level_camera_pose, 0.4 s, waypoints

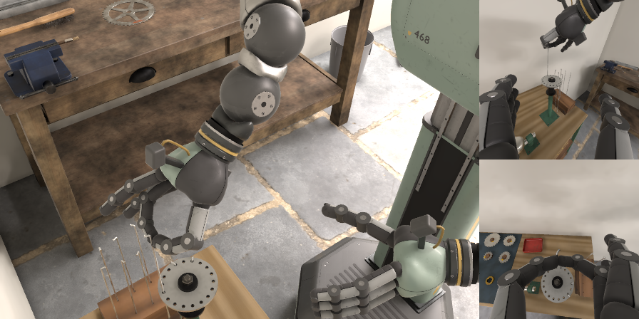R -112 542 371, -55 67 -50, -67 0 74, 0, tips 0 -10 129, 23 78 145, 0 4 131, -23 78 145. L 126 569 370, -96 20 20, 19 -3 98, 126, tips 0 76 145, 23 -74 147, 0 -74 147, -23 -74 147. Base. Camera 1761, 0 72 70, 100 -1 0
R472636343445567450433500574000t500500500i500500500m500500500r500500500 L531642342404520520519497598126t500500500i500500500m500500500r500500500 B500500500

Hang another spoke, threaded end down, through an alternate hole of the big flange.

R472657343445567450433500574000t500506496m500488492 L532642342
